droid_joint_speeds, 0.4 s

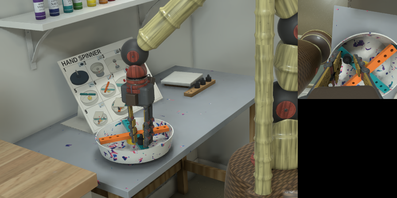R joints -40 -10 32 109 -1 48 -69, 363 276 89, 2 0 -100, 94 33 2, 36. Torso joints 25. Base. Camera -615 1110 703, 70 -63 -35, -69 -72 -8

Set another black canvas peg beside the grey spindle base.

[0.05, -0.09, -0.13, -0.04, 0.01, 0.26, -0.06, 0.73, 0.000, 0.000, 0.000, 0.000]
